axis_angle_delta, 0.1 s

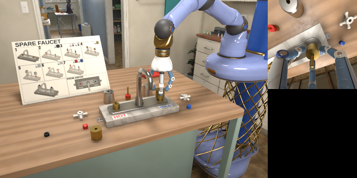R 644 190 930, 1 -1 -100, -54 84 -1, 45, tips 0 -30 146, 27 15 147, -26 15 147. Base. Camera 1046 881 1290, -34 -84 -41, -93 38 -1

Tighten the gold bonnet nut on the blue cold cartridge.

position: -0.1 -0.1 0.0; rotation: 0.00 0.01 -1.00 0.7; gripper: 3.8; thumb: 0.0 0.3 0.0; index: -0.5 -0.3 -0.1; middle: 0.4 -0.3 -0.1
base: 0.0 0.0 0.0
